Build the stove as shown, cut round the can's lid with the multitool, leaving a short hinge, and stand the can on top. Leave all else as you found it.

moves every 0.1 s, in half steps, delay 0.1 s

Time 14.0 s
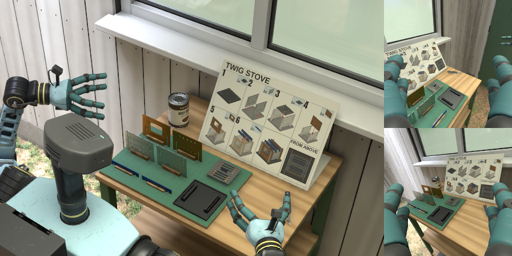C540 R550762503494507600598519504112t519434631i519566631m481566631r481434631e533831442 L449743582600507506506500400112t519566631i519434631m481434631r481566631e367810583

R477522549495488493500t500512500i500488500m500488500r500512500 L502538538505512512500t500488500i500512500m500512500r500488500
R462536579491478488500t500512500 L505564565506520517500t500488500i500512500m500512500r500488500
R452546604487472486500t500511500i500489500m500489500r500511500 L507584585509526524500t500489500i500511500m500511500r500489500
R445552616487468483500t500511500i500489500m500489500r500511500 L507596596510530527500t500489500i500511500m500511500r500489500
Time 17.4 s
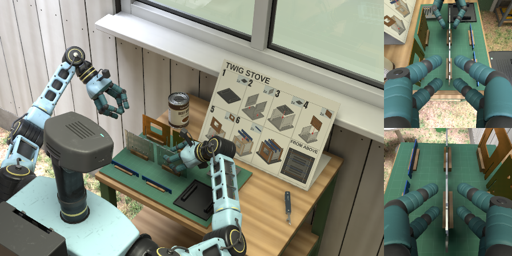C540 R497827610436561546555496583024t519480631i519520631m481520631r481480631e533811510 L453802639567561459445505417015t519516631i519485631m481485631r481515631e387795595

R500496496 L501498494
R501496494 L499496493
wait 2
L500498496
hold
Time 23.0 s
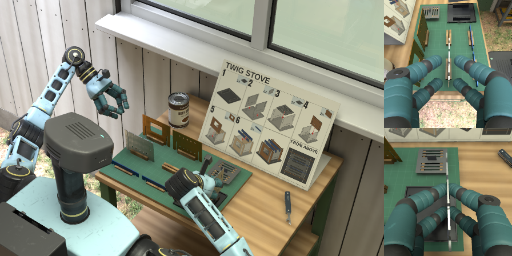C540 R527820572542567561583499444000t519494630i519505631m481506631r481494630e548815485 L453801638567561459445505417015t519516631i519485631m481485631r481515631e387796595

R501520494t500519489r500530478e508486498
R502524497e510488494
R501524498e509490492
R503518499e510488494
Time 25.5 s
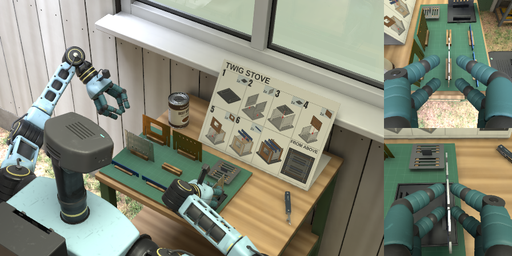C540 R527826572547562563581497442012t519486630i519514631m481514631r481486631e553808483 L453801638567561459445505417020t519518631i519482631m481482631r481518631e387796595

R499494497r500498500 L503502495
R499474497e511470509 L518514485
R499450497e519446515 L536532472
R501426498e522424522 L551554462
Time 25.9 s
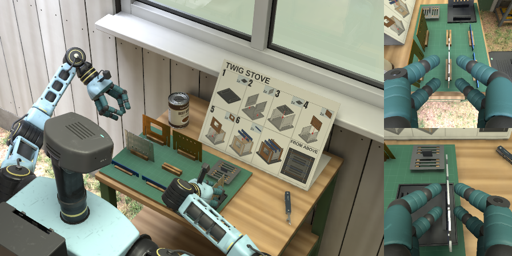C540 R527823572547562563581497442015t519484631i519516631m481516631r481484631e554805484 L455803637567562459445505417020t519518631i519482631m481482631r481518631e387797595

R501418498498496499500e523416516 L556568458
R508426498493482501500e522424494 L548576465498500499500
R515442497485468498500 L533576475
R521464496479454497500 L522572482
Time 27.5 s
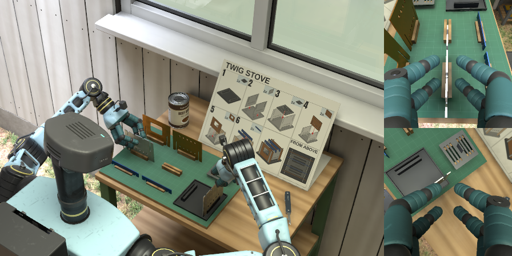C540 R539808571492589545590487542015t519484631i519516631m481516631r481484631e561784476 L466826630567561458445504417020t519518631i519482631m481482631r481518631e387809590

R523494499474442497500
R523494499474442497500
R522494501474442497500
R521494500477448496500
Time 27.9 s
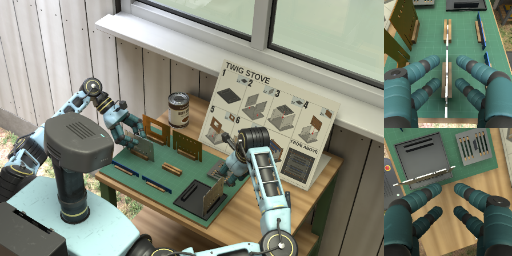C540 R543807571480595525569495572015t519484631i519516631m481516631r481484631e559781484 L466826630567561459445504417020t519518631i519482631m481482631r481518631e387809590

R516494500480454495500
R510496499486470497500
hold
hold
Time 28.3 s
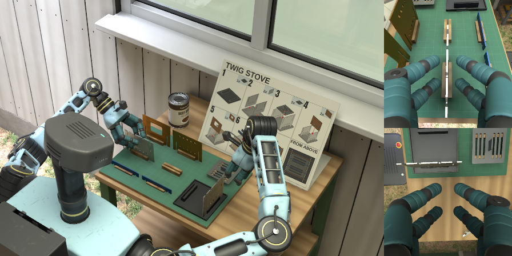C540 R545807572478596515556500583015t519484631i519516631m481516631r481484631e557779491 L466826630567561458445504417020t519518631i519482631m481482631r481518631e387809590

hold
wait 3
L500498500
R498500499
hold
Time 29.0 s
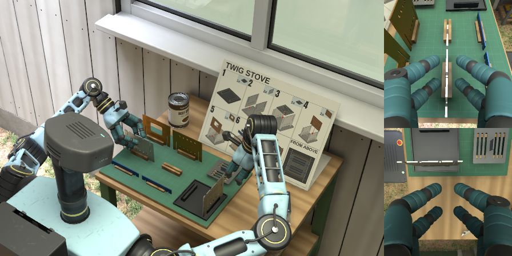C540 R545807571478597514556500583015t519484631i519516631m481516631r481484631e557779491 L466826630567561458445504417020t519518631i519482631m481482631r481518631e387809590

hold
R499500497
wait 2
Lt500495500i500506500m500506500r500494500
hold
Lt500495500
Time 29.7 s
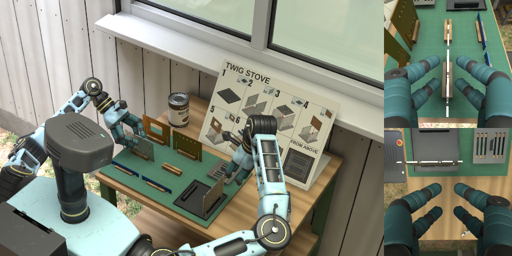C540 R545807572478597514556500583015t519484631i519516631m481516631r481484631e557779491 L466826630567561458445504417016t519516631i519484631m481484631r481516631e387809590

Lt500495500i500506500m500506500r500494500
Lt500495500i500506500m500506500r500494500
Lt500495500i500506500m500506500r500494500
Lt500495500i500506500m500506500r500494500
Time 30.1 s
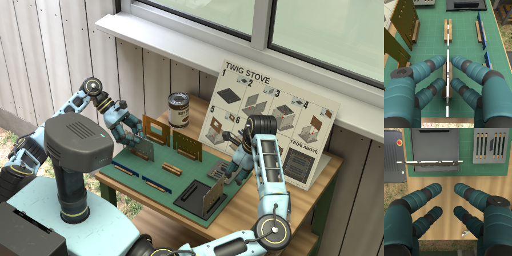C540 R545807572478597514556500583015t519484631i519516631m481516631r481484631e557779491 L466826630567561458445504417003t519510631i519490631m481490631r481510631e387809590

Lt500495500i500505500r500495500
Lt500496498i500508496m500508496r500492496
L499500497t500488493i500520488m500521488r500480488
L499500497t500481487i500531478m500531478r500470478
Lt500479487i500531477m500532477r500468477
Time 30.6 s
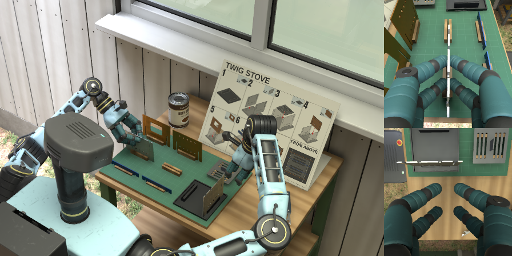C540 R545807572478597514556500583015t519484631i519516631m481516631r481484631e557779491 L466826630567561458445504417000t519506630i519495630m481494631r481506631e387809590

Lt500480488i500530478r500469478
Lm500531478
Li500530479
L499490497
L498478496
L499460493500498500500
L506442485500492500500
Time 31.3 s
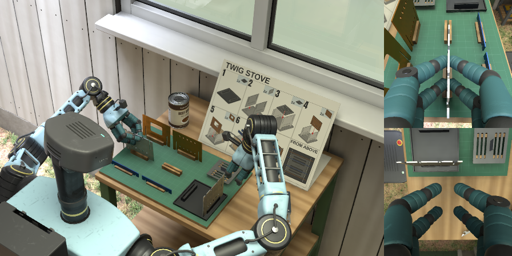C540 R545807572478597514556500583015t519484631i519516631m481516631r481484631e557779491 L465823630567561459445504417000t519506630i519495630m481494631r481506631e387808591

L519444471499478502500
L533460454499462502500
L545480441499448502500
L551492430497440501500
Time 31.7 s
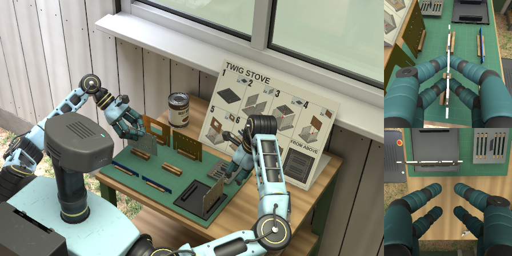C540 R545807572478597514556500583015t519484631i519516631m481516631r481484631e557779491 L470817625572562470460503409000t519506630i519495630m481494631r481506631e381810589

L556496426497438501500
L558496422496436500500e468526475
L560496423497436501500
L560496423498436499500
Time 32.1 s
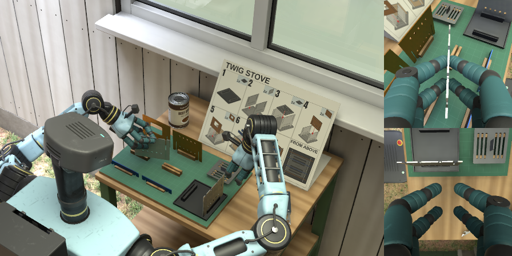C540 R545807572478597514556500583015t519484631i519516631m481516631r481484631e557779491 L479817615577564496493502400000t519506630i519495630m481494631r481506631e375813585

L560496423498436499500
L560496423498438499500
L560496423497436498500
L560494426498436499500
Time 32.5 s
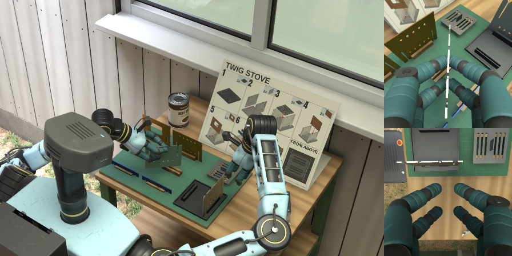C540 R545807572478597514556500583015t519484631i519516631m481516631r481484631e557779491 L489817604573565522527501404000t519506630i519495630m481494631r481506631e381817584

L560494426498434499500
L562494427497434501500e639514494
L562494427497434501500e645492495
L561496424499436502500e648466499
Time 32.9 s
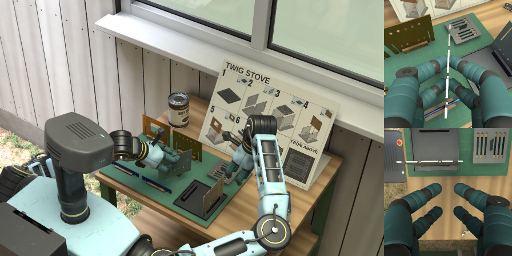C540 R545807572478597514556500583015t519484631i519516631m481516631r481484631e557779491 L499817593561566544559499419000t519506630i519495630m481494631r481506631e401820584

L556500430499440502500e637444502
L548508440499448502500e617438500
L534510457500460500500e584448497
L518508476
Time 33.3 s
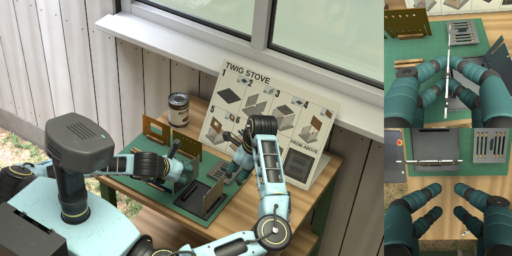C540 R545807571478597514556500583015t519484631i519516631m481516631r481484631e557779491 L507818584545566560580500441000t519506630i519495630m481494631r481506631e421812584

Lt500481489m500531477
hold
hold
hold
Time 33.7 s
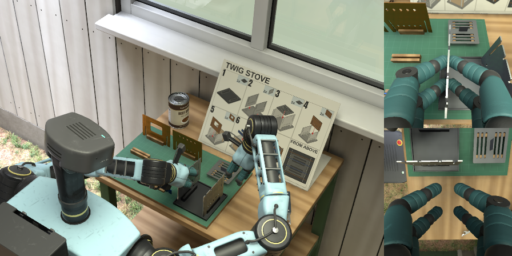C540 R545807571478597514556500583015t519484631i519516631m481516631r481484631e557779491 L508818583542566562583500444000t519506630i519495630m481494631r481506631e424810584

hold
hold
hold
L496500500
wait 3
L497502501501494503500
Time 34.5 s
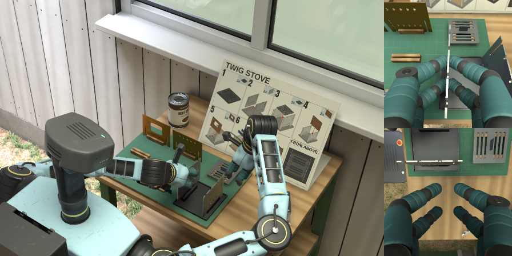C540 R545807571478597514556500583015t519484631i519516631m481516631r481484631e557779491 L508819583542566562583500444000t519506630i519495630m481494631r481506631e423810584

L498508503502492504500e510492499
L499514502502492504500e508490502
L497520501e502488505
L497522501e496490507
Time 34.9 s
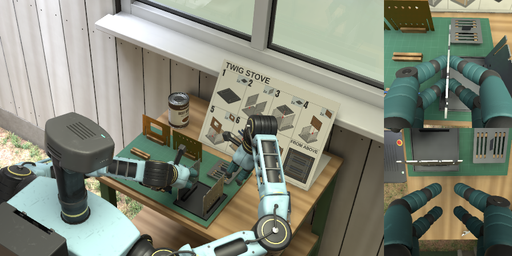C540 R545807571478597514556500583015t519484631i519516631m481516631r481484631e557779491 L508821584538566564585502448000t519506630i519495630m481494631r481506631e424809584

L497522501e496490507
L499516502e494486510
L501508503e497484510
L499504502501500498500e500482509
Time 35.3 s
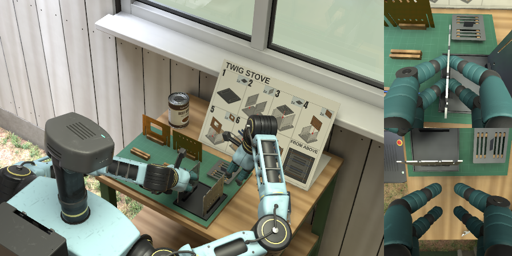C540 R545807571478597514556500583015t519484631i519516631m481516631r481484631e557779491 L508824584538566565585502448000t519506630i519495630m481494631r481506631e424807586

Le497484510
L497502498505500496500e497482510
L495504497505500496500e498484508
L496506495507500495500e498484508
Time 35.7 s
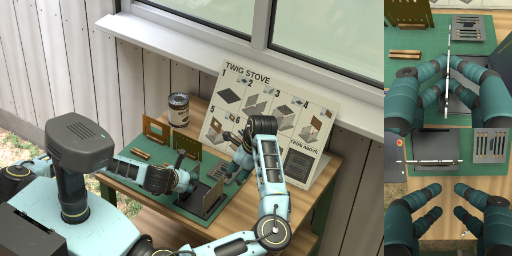C540 R545807571478597514556500583015t519484631i519516631m481516631r481484631e557779491 L508824584539564566585502448000t519506630i519495630m481494631r481506631e423804587

L494506494507500495500
Le499488506
hold
hold
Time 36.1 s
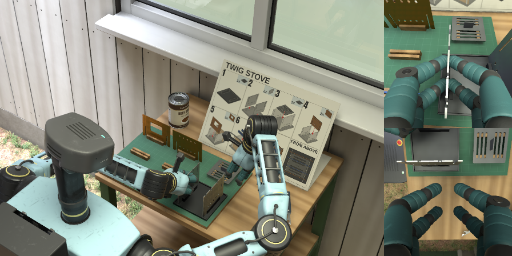C540 R545807571478597514556500583015t519484631i519516631m481516631r481484631e557779491 L508825583540561568585502448000t519506630i519495630m481494631r481506631e423802588

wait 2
Lt500491496i500516491m500517491r500483491
Lt500499500i500499500m500501500r500501500
L498500499t500502500i500498500m500498500r500502500
Lt500504500i500496500m500496500r500504500
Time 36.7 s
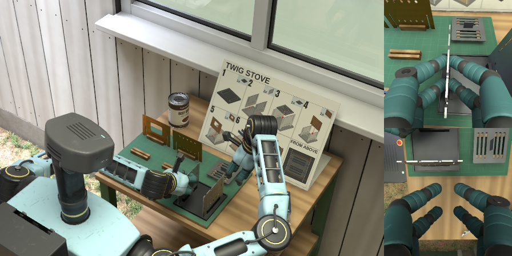C540 R545807571478597514556500583015t519484631i519516631m481516631r481484631e557779491 L508825583540561568585502448000t519508630i519492631m481492631r481508631e423802588

Lt500508500i500492500m500492499r500508500
Lt500509501i500491500m500491500r500509500
Lt500505501i500494500m500494500r500506500
hold
